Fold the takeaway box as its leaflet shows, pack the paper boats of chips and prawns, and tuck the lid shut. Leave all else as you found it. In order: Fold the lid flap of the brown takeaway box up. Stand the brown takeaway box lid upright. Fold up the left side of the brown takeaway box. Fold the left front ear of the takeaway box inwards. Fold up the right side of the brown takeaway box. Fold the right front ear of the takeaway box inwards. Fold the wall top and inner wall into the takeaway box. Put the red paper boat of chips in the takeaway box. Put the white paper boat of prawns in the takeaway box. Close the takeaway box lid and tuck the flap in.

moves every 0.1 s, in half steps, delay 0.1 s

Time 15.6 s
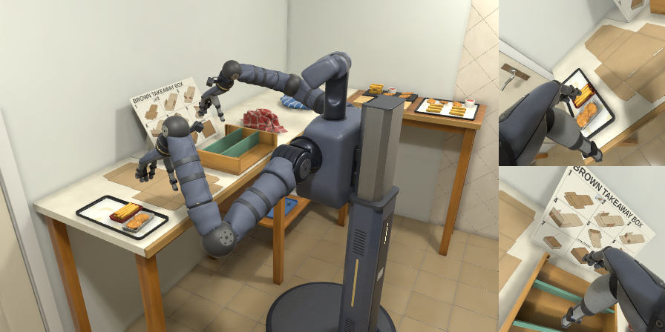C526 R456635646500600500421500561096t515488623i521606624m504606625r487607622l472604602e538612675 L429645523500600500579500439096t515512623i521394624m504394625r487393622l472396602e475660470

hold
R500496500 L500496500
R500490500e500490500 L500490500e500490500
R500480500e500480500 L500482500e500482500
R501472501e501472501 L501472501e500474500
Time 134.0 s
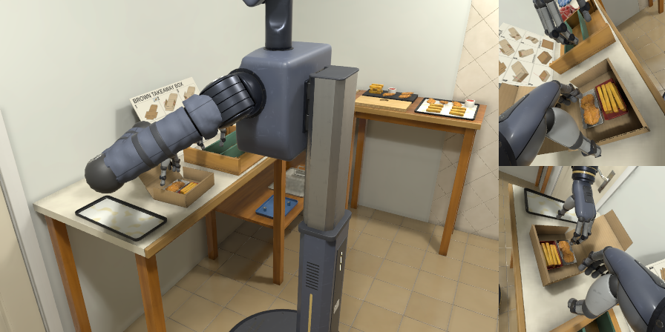C526 R456645598500600498404499472053t515513624i521581625m504581625r488582621l472584609e543606654 L425661564500600501474501403088t515505625i521402625m504403625r488403622l472405607e412609461

R386448480503528486500 L489496449497484500500t500489500i500505500m500505500r500505500l501505502
R386450483503528486500 L495498469497490500500t500492500i500501500r500504500l500503500
R384452482504530484500 L493498476500492500500t500491500i500506500m500503500r500502500
R384456482503532486500 L493500476500494500500t500499500i500504500m500503500e504484479
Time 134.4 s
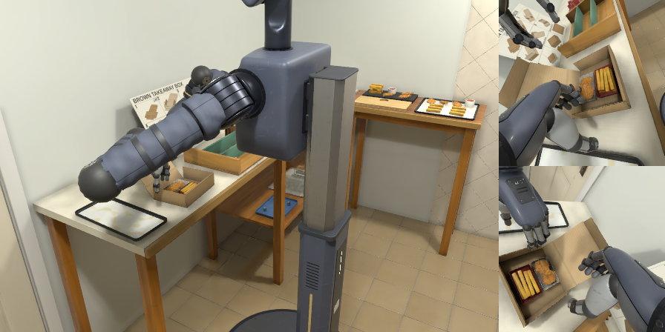C526 R431634593512599499401512493053t515513624i521581625m504581625r488582621l472584609e507609645 L421660550500600500489500401067t515494625i521412625m504413625r488413622l473412609e415605447

R388464486502536487500 L495500474500494500500t500494500i500504500
R404486502502544487500 L495498477500494500500t501480498i500509500m500506500
R421510516499550490500 L497498477497492500500t500500499i500499500m499500500
R445530518499542496500 L499498482t500506500m500499500
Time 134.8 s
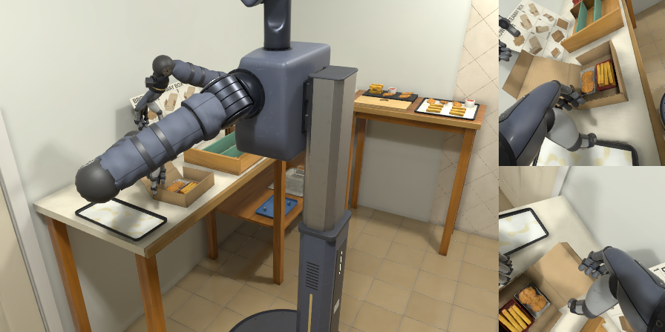C526 R407626591523597495405524521053t515513624i521581625m504581625r488582621l472584609e482600631 L420660545500600501494501400051t515485625i521419625m504417625r488415622l472413609e417602442

R466538514500528500500 L496498484500496500500m500497500
R484528507501514501500 L497498491
L500500497500498500500
Lt500501500
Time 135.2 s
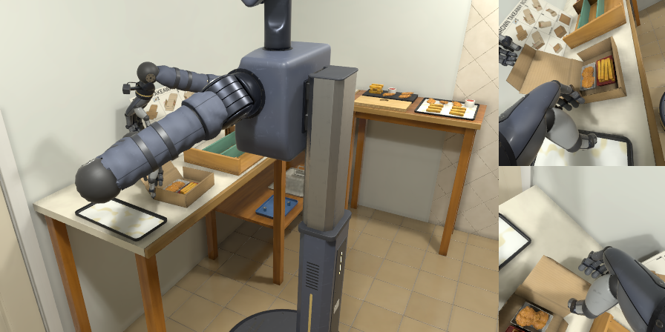C526 R399632593524596489413527542053t515513624i521581625m504581625r488582621l472584609e477601625 L419660541500600500498500400059t515490624i521416625m504416625r488415622l472413609e418600438

hold
R501504501 L497500503
R503518500 L479502510500506500500
R507528496 L459506518500514500500
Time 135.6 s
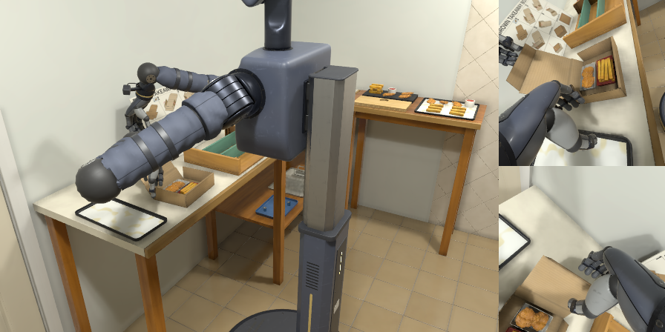C526 R399633593524597489413526542053t515513624i521581625m504581625r488582621l472584609e477601625 L419660541500600500498500400060t515491624i521416625m504416625r488415622l472413609e418600439

R526516489 L452508522500516500500
R547492479e520508520 L453508524500516500500
R560478472e521504521 L453506524500516500500
R561478471 L456504521501516501500
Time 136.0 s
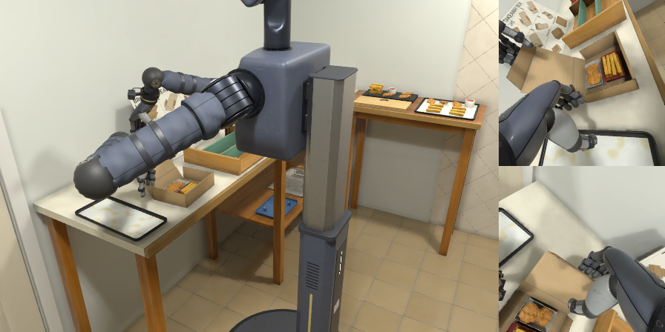C526 R404635590523597489413526542053t515513624i521581625m504581625r488582621l472584609e480604627 L409662546500600500487500401060t515491624i521416625m504416625r488415622l472413609e415601445

R538488482 L473504512
R513496493 L490502504
hold
hold
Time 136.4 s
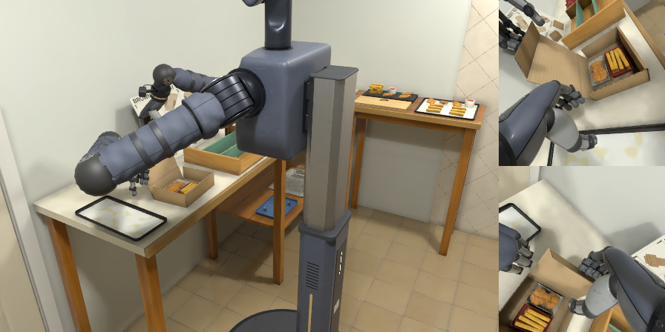C526 R413632586523597489413526542053t515513624i521581625m504581625r488582621l472584609e483605629 L403662549500600500480500402060t515491624i521416625m504416625r488415622l472413609e413602449

hold
hold
R500498500
L501498499
R499498499
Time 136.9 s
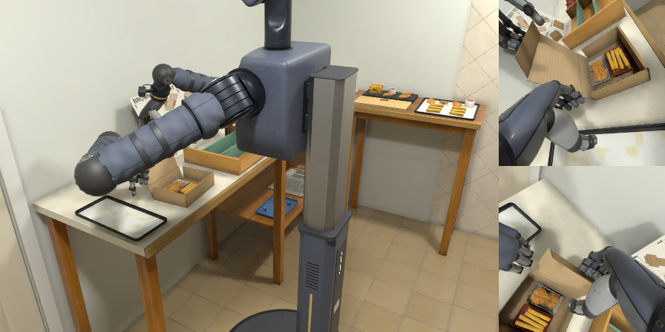C526 R413632586524597489413526542053t515513624i521581625m504581625r488582621l472584609e483605629 L403662549499600500480500402060t515491624i521416625m504416625r488415622l472413609e413602449

hold
hold
hold
R530492488e508498511 L480504511500508500500
R558488474e514486526 L460508519500514500500
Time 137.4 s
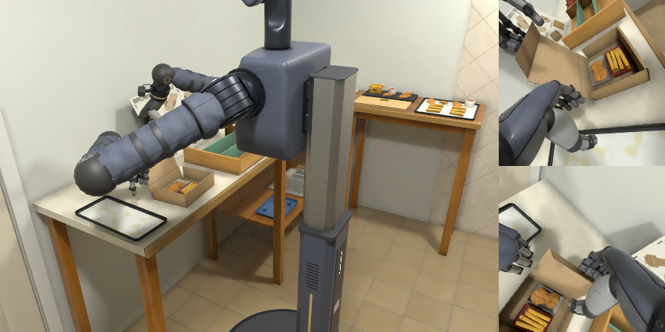C526 R412632586524597489413526542053t515513624i521581625m504581625r488582621l472584609e483605629 L403662549499600500480500402060t515491624i521416625m504416625r488415622l472413609e413602449

R570492468e515474533 L459506526500516500500
R570498468e514468531 L466508531500516500500
R564504468497500494500e508466526 L484512541500512500500
R558508471496500490500e505464523 L505516548499510501500
